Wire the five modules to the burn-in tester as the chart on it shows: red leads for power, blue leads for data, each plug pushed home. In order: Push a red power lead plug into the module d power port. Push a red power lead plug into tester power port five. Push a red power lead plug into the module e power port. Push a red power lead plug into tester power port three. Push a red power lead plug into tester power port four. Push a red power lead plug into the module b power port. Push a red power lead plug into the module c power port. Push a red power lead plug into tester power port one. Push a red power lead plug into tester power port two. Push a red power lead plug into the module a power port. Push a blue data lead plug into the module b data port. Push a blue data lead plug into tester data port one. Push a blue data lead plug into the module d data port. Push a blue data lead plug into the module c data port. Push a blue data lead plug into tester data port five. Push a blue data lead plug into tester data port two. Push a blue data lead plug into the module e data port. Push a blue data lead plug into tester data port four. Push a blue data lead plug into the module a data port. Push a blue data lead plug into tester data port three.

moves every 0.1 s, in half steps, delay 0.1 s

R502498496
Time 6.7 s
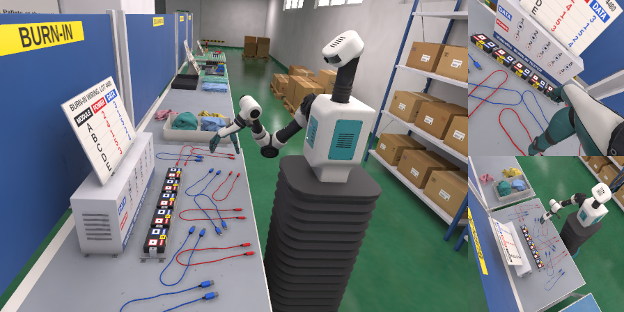C526 R497640539500600500400500494096t515488623i521606624m504606625r487607622l472604602e555649582

Rm500498500
Ri498500500m500481499r500489501l500498501
Ri496500500m500456485r500458494l502476507
Ri495500500m502445462r502437467l506446496
Rm502460457r503450448l507440468
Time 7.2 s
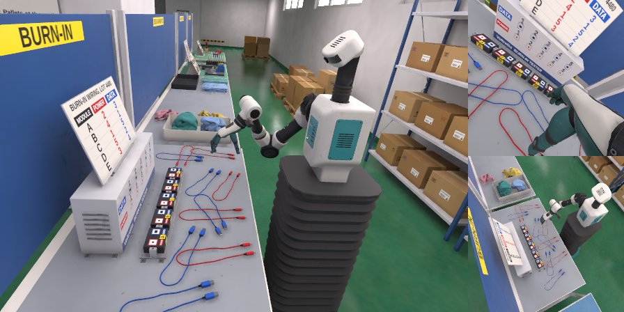C526 R497640539500600500400500494091t515488623i519605624m504583622r487589622l472597606e555649582

Ri498500500m502483470l505462455
Rl501489465
Rm500499494l500500486
Rm500500495r500501495l500501494
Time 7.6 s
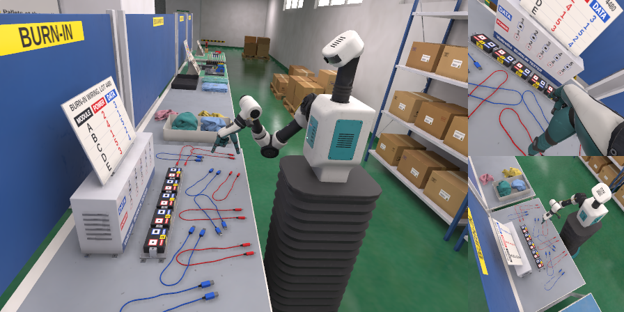C526 R497640539500600500400500495072t515488623i515605624m506543579r490539571l478538564e555649582

hold
R500496496
R501496494497500501500
R500496491494500499500
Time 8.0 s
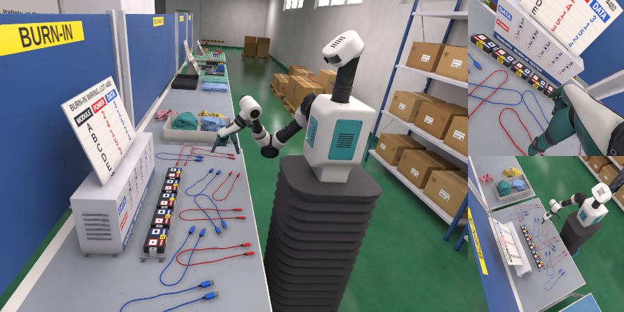C526 R497640539500600500400500494072t515488623i515606624m506543574r490540566l478539560e555649582

R501496489491500500500
R500494487489500499500
R501492485487502500500
R502492480485502499500
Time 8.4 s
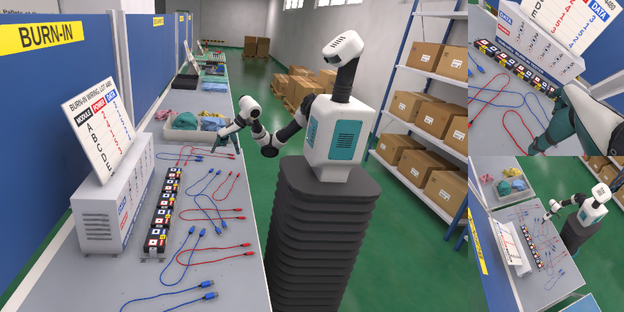C526 R497640537501600494400500494072t515488623i515606624m506543574r490540566l478539560e555649583

R503490479480502498500
R503490474479500497500
R504488475475502496500
R506486472472502494500
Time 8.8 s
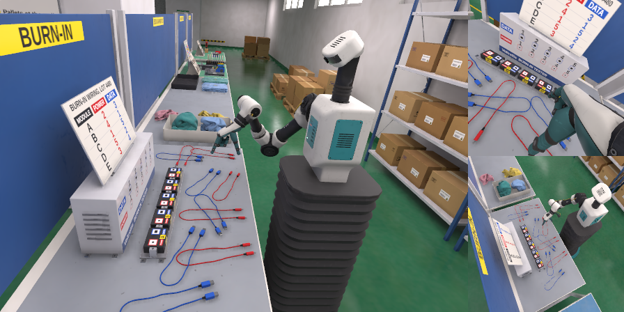C526 R498638533502598482400501496072t515488623i515606624m506543574r490540566l479539560e555648585

R507482470470504493500
R510478469467504489500
R511476467464504487500
R514472466460506485500
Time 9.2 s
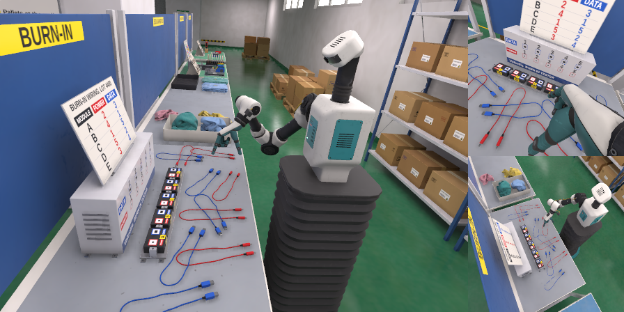C526 R499635526507591460400507497072t515488623i515606624m506543574r490540566l479539560e556646588

R518472467458506481500
R524470468458506477500
R531468469456506472500
R535466469455508466500
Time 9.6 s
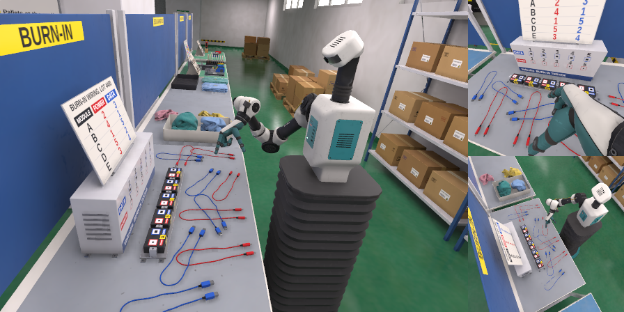C526 R503630520515578439402517498072t515488623i515606624m506543574r490540566l478539560e557645590

R540468472453508461500
R547468476451508455500
R554468480453506449500
R558466482454506443500
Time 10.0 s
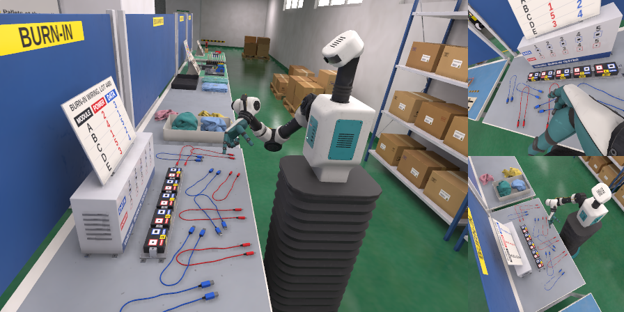C526 R512622514529544415411545493072t515488623i515606624m506543574r490540566l479539560e563644596

R558464486453506436500
R555462491454506429500
R549458497455506423500
R542454502455508419500
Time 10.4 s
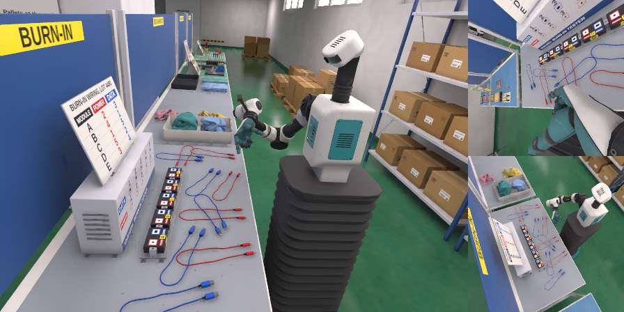C526 R524613512535501406438575478072t515488623i515606624m506543574r490540566l478539560e572644600

R533452507457508413500
R525452513459506407500
R513454518460506403500
R501458523462504399500
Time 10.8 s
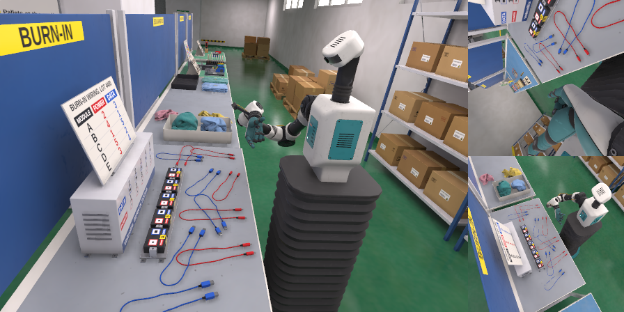C526 R529602514517459411487589456072t515488623i515606624m506543574r490540566l478539560e582641606

R490464526460504394500
R479470530461502392500
R468476533462502390500
R458476536461502397500
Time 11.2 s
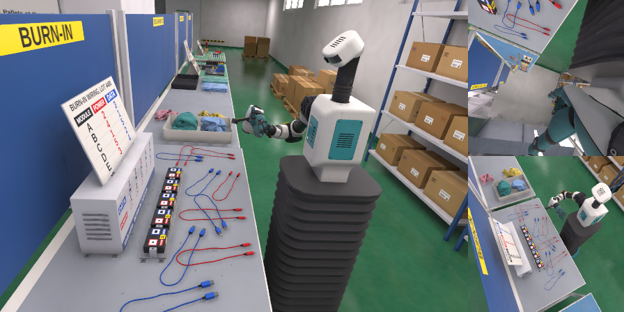C526 R526595521475439424544563435072t515488623i515606624m506543574r490540566l478539560e590636610

R447474539459504405500
R436468542455506419500
R425460546455510432500
R417452548455516446500
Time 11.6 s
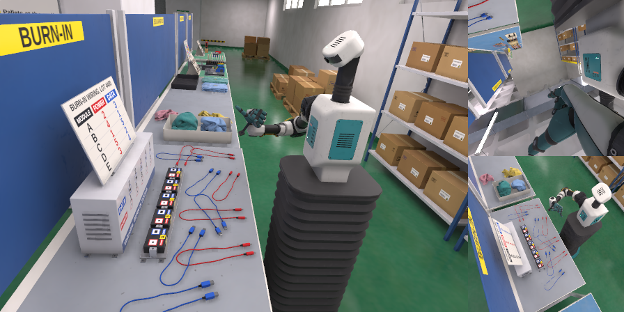C526 R515591529441447439565514425072t515488623i515606624m506543574r490540566l478539560e593632614

R413448551456520455500
R414450549459520462500
R416458545462518461500e474512490
R422470539465514460500e473510492
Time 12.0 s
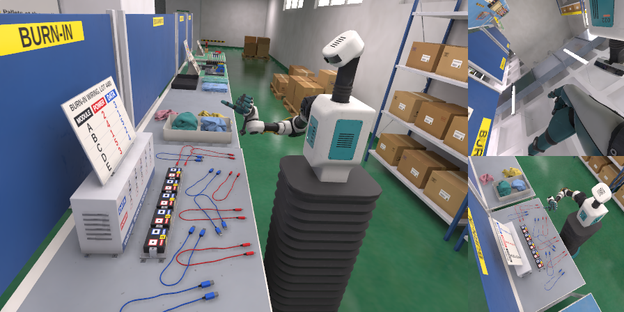C526 R498582540419457460554470421072t515488623i515606624m506543574r490540566l478539560e590632613

R426482530468510458500e474506493
R434492521471506457500
R444500506476502457500
R451508494480496457500
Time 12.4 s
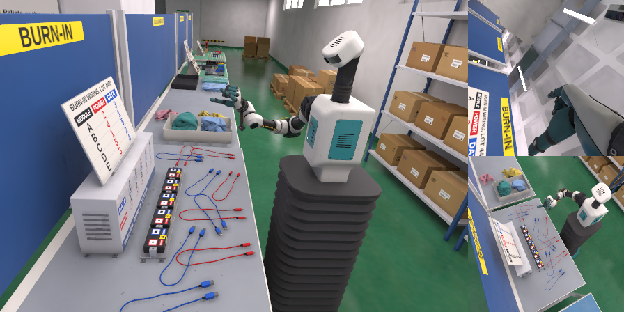C526 R482579549406480473533437430072t515488623i515606624m506543574r490540566l478539560e583634612

R459514482483490456500
R468518471488486455500
R478520461493482455500
R487524452501480457500
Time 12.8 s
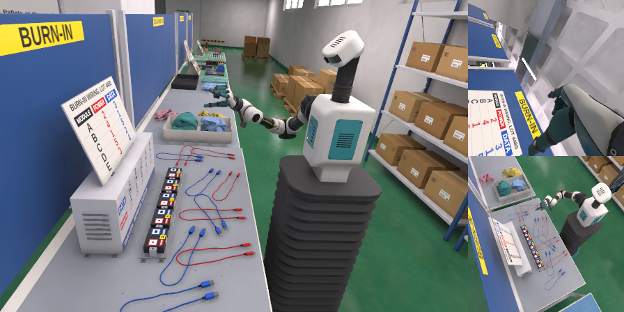C526 R475584546405502469518423438072t515488623i515606624m506543574r490540566l478539560e579635610

R494526453509480462500
R498526458518482467500
R500524466526484473500
R503522474530488478500
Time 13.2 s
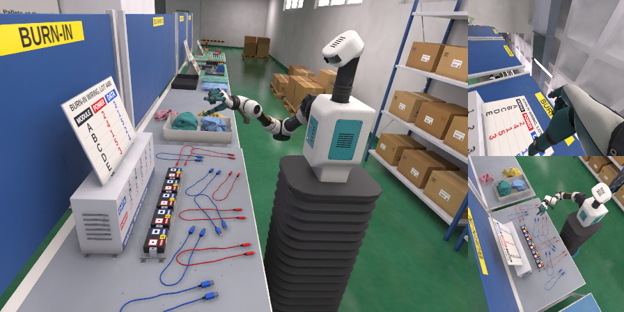C526 R474591537414529458505423436072t515488623i515606624m506543574r490540566l478539560e571636608

R505520482533488481500
R507520488532490483500
R509518491533490486500
R513518493532488488500
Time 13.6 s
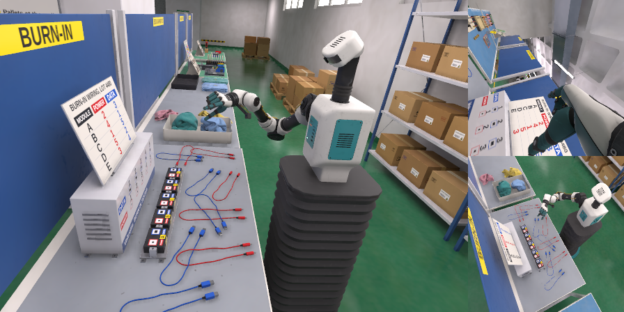C526 R475597534424551460501439420072t515488623i515606624m506543574r490540566l478539560e562634605

R515514497532488488500
R516514500531488489500
R518512501531488489500
R519510503530488491500
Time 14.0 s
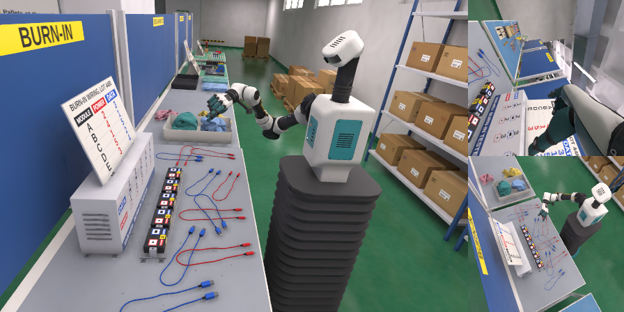C526 R478601534431564467504457410072t515488623i515606624m506543574r490540566l478539560e556632604

R519508506528488490500
R520506509527488492500
R520506509526488494500
R519504511526488494500
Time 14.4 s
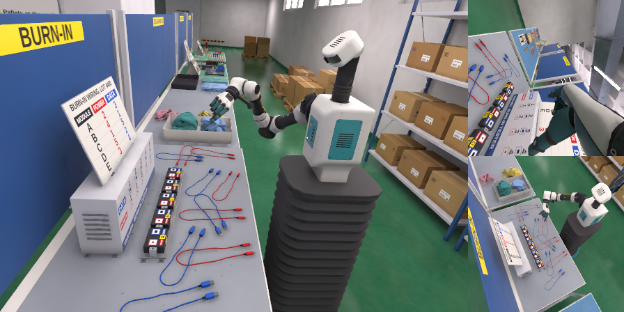C526 R482604537437573474510475404072t515488623i515606624m506543574r490540566l478539560e551630603

R518502512525488496500
R518500512523490495500
R518500512521490495500
R516500513521490495500
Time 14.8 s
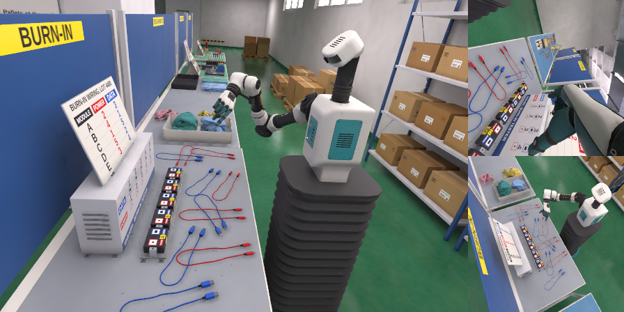C526 R486605540441579482517491402072t515488623i515606624m506543574r490540566l478539560e547628602

R513498514520492497500
R514498512517492498500
R513496509514494499500
R511496508513494498500
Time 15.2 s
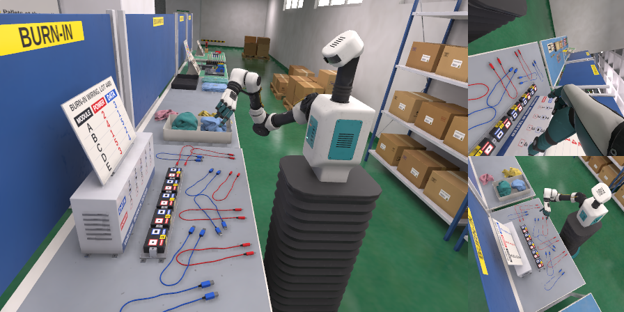C526 R488605543443581488522501402072t515488623i515606624m506543574r490540566l478539560e545626601

R510496508513494498500
R507496508511494497500
R506496506510496499500
R505496503507498499500
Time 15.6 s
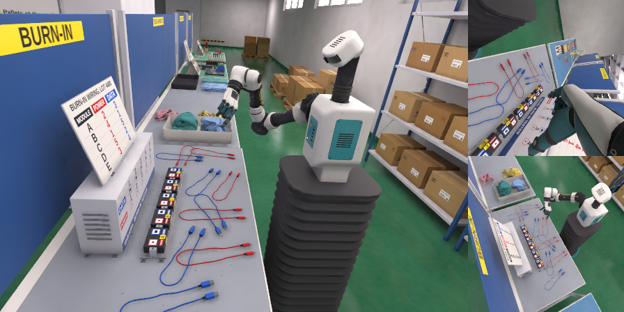C526 R490605546445583493527509404072t515488623i515606624m506543574r490540566l479539560e543625600

R506496501504498500500
hold
hold
hold
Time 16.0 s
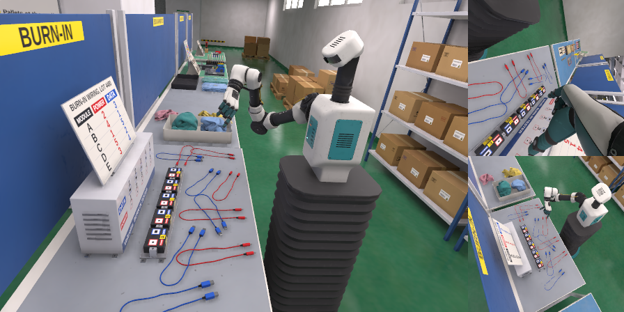C526 R491605547445583494528512405072t515488623i515606624m506543574r490540566l479539560e542624600

hold
hold
R500496496
R501494494
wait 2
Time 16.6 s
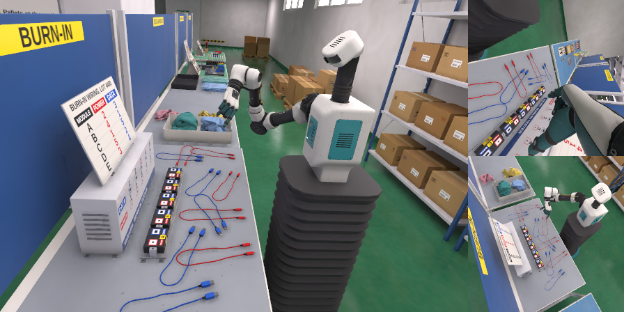C526 R491605546445583494528512405072t515488623i515606624m506543574r490540566l478539560e542624600

hold
hold
B499498504
B496495510
B494492516
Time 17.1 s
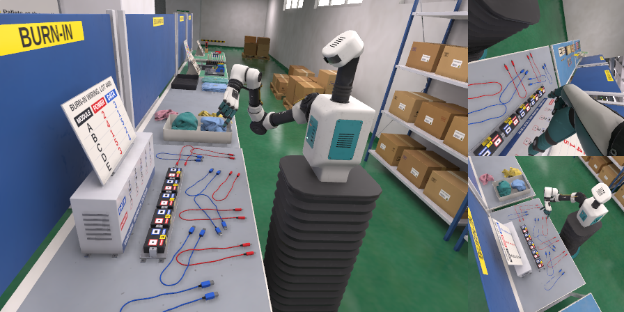C526 R491605546445583494528512405072t515488623i515606624m506543574r490540566l478539560e542624599

B492488522
B489485528
B487482533
B486479538
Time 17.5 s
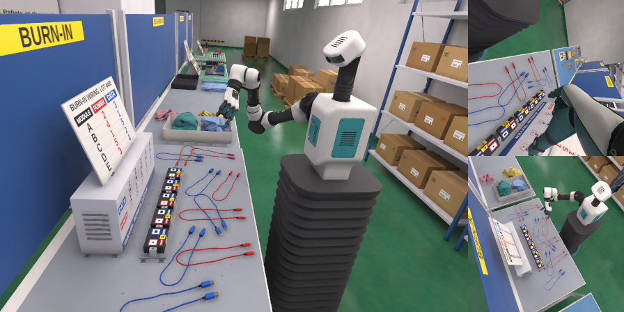C526 R491605544446583489536512408072t515488623i515606624m506543574r490540566l478539560e538624602

B484476544
B482474549
B480471554
B480469557
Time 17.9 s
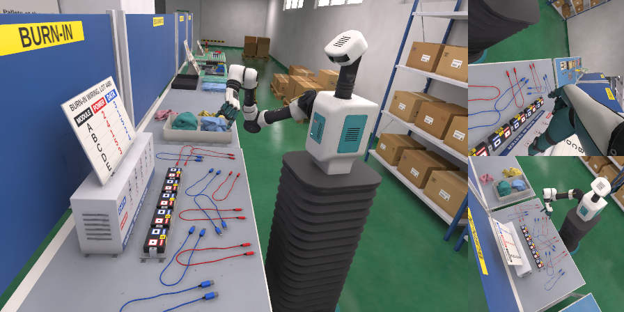C526 R493605540448583482549512414072t515488623i515606624m506543574r490540566l478539560e531624604

B478467561
B477465564
B476463568
B476462570
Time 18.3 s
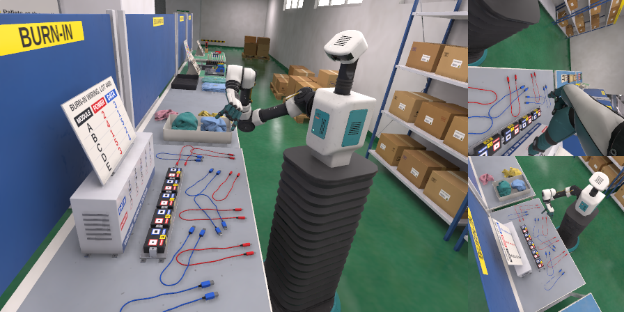C526 R496605535452583472564512424072t515488623i515606624m506543574r490540566l479539560e521624605

B475461572
B474460574
B473459575
B474460573
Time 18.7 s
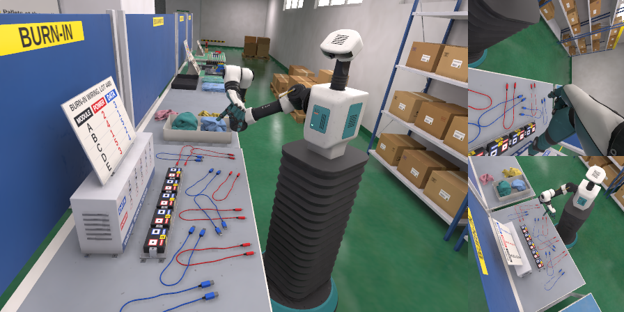C526 R500605531459583463579512440072t515488623i515606624m506543574r490540566l479539560e509624604

B474459574
B474459574
B474460573
B475462571
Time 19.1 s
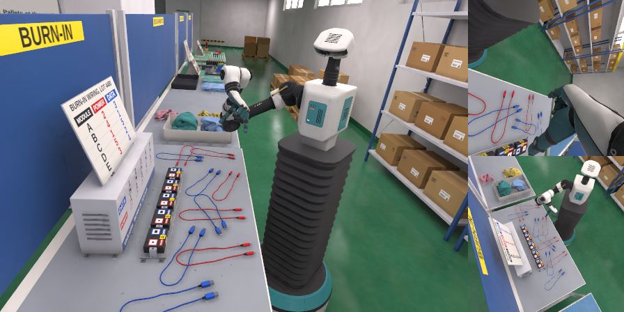C526 R505605528467583456589512456072t515488623i515606624m506543574r490540566l478539560e501624602

B476463569
B477465565
B478466563
B479468558
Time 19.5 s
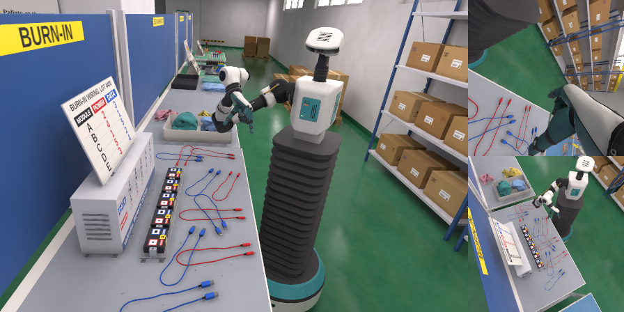C526 R511605525477583449597512477072t515488623i515606624m506543574r490540566l479539560e490625595

B480470554
B482473550
B484475546
B485478541
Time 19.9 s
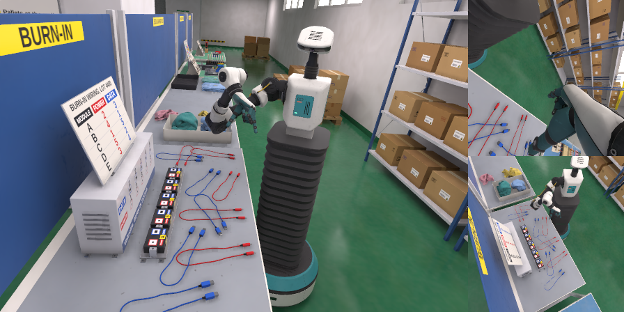C526 R514605525484583447599512490072t515488623i515606624m506543574r490540566l478539560e485625592

B487481535
B489485530
B491488524
B493491518
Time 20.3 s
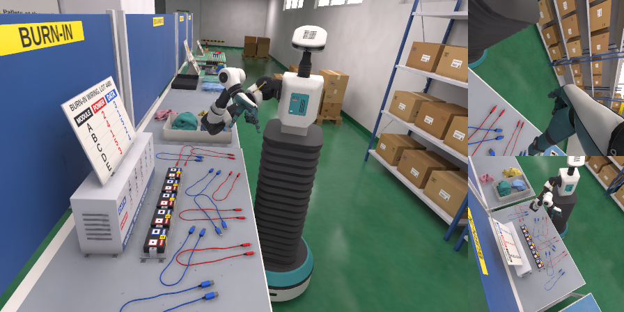C526 R517605524490583445599512500072t515488623i515606624m506543574r490540566l479539560e481625587

B496494511
B498497505
hold
hold
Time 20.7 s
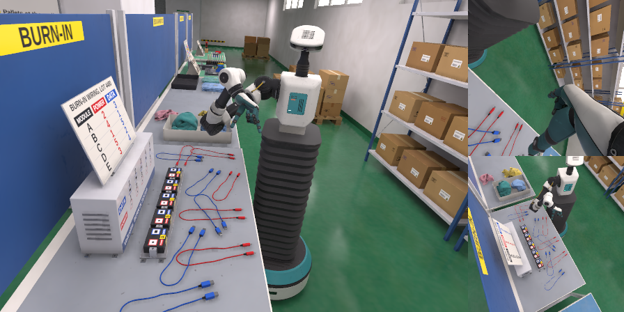C526 R517605524491583445599512503072t515488623i515606624m506543574r490540566l479539560e479625586

hold
hold
hold
R503502504507502499500t500509502i500491502
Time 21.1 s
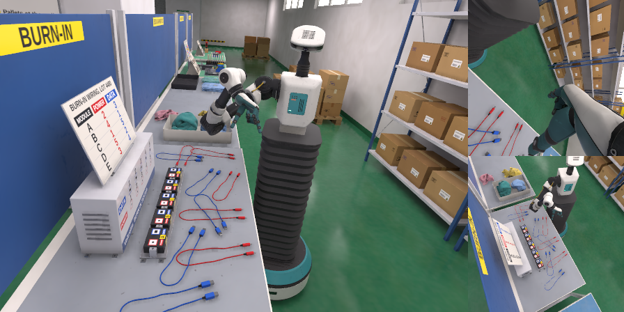C526 R518605524491583445599512503072t515488623i515606624m506543574r490540566l478539560e479624586

R502510508515504497500t500512501i500489501
R498526520523506495500t500513501i500487500
R494546531529508493500t500509497i500488493
R489566544533510493500t500509492i500487485
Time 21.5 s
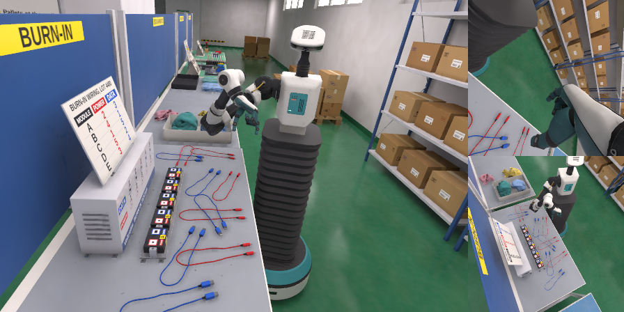C526 R517609527492589455600509501051t515501625i515591625m506543574r490540566l478539560e479625587

R487578552539512492500t500512484i500489484
R486584559539512492500t501510485i501490489
R486588559539512492500t501511490i501490496
R486592559536510492500t501511496i501489500
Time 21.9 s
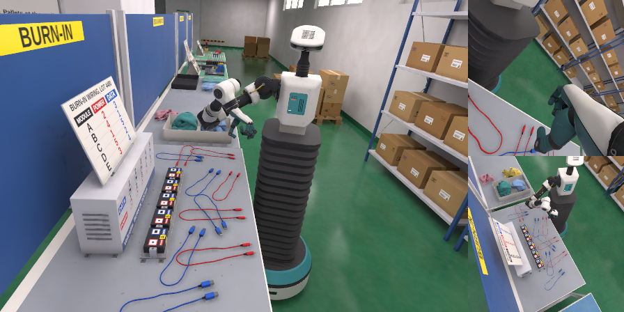C526 R514625538495598480600504495029t516515609i516575608m506543574r490540566l478539560e473625602

R486592559536510492500t501510499i501495500
R486594559534510491500t501508499i501495500
R486594559534510491500t500500499i501496498m500500499r500500499l500501499
R485594556533510493500t500497500i500498500m501500500r500500499l500501500
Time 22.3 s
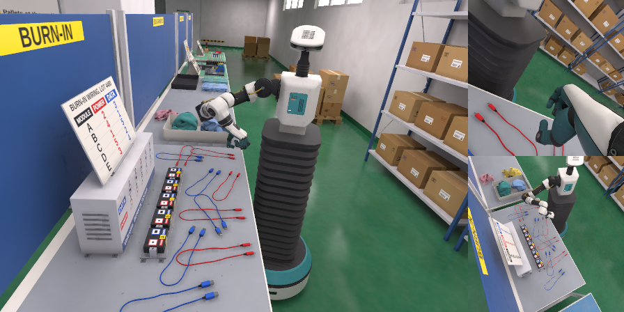C526 R510647552500600507599501488013t517527606i518566607m506543574r490540566l478539560e468619622

R485596556533510493500t500500501m500500501r499500500
R485596556533510493500t500503501m500500501r500500501
R485596556533510493500t500504500
R486596554533510493500t500506497i501493497m500500498r500500498l501500499
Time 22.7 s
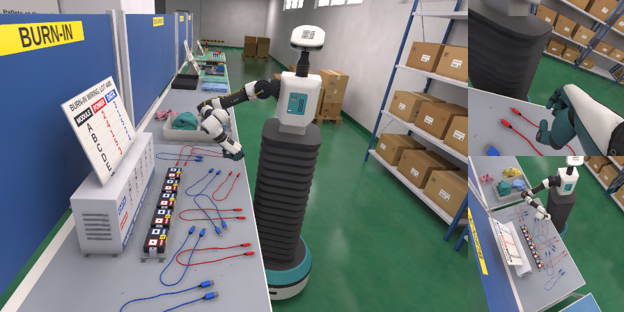C526 R507666564507595529598499481012t517527607i518565608m506543574r490540566l478540560e471624630

R488590548531508494500t500501499i500499500m500501500r500500499l501500500
R490578540528506495500
R493564530523506496500i499503501m500500501r500500501
R496546520
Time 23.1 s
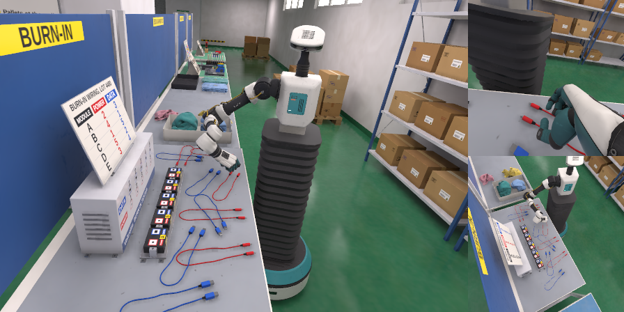C526 R505681573512588545597499476010t517529606i518564607m506544574r490540565l479540559e478633632

R500532513504502500500i500501500
R502514505
hold
hold
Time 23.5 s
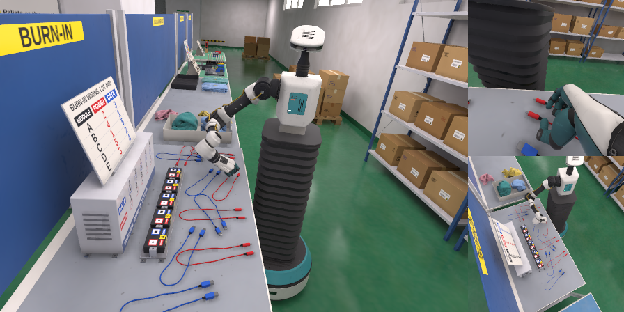C526 R505687575513587548597500474011t517528606i518565608m506543574r490540566l479540560e482638633

hold
hold
hold
R499498497
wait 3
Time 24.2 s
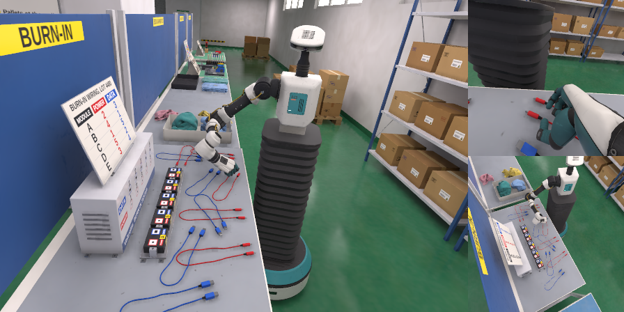C526 R504687575513587548597500474011t517528606i518565608m506543574r490540566l479540560e482638633

R503502506
R506510515502504501500
R507520524502508501500
R508528527500510500500
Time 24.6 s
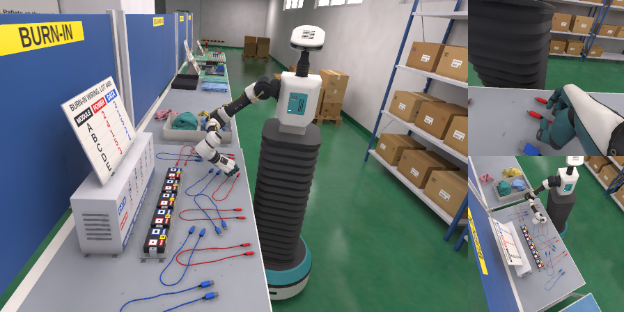C526 R505689577514586548596500472011t517528606i518565608m506543574r490540566l479540560e481637636

R506530522500508500500
R506528515500506500500
R503520506
R504514502
